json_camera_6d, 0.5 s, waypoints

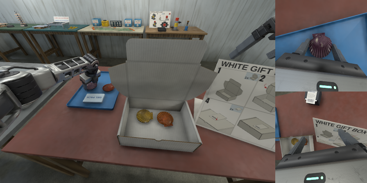R 354 -114 308, -1 34 94, 100 -1 2, 110. L -311 -43 673, -35 52 78, 54 -57 62, 73. Base. Head 3 42. Camera 441, 0 -74 -67
{"right": {"position": [0.354, -0.114, 0.308], "rotation": [-0.017, -0.941, 0.338, 1.000, -0.012, 0.017], "gripper": 0.110}, "left": {"position": [-0.311, -0.043, 0.673], "rotation": [-0.763, -0.642, 0.078, 0.541, -0.567, 0.622], "gripper": 0.073}, "base": [0.000, 0.000, 0.000], "head": [0.059, 0.738]}

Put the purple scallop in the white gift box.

{"right": {"position": [0.354, -0.114, 0.308], "rotation": [-0.017, -0.941, 0.338, 1.000, -0.012, 0.017], "gripper": 0.110}, "left": {"position": [-0.305, -0.061, 0.648], "rotation": [-0.760, -0.644, 0.086, 0.548, -0.564, 0.617], "gripper": 0.067}, "base": [0.000, 0.000, 0.000], "head": [0.059, 0.737]}
